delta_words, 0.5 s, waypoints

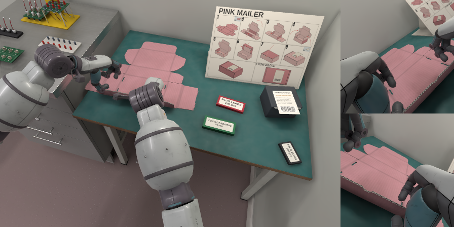R -74 694 552, -7 98 16, 25 -14 96, 21, tips 24 30 134, 25 87 135, 8 54 93. L -240 654 615, 19 98 5, -55 15 -82, 21, tips 24 -30 133, 25 -87 135, 9 -55 93. Base. Camera 740, 0 82 58, 100 0 0

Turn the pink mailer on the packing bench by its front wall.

R down 1 tipaway 0 close 1t500499500i500500500m500500500 L left 4 down 37 near 20 tipnear 3 ccw 18 tipright 3 open 1t500500500i500500500m500500500 B500500500
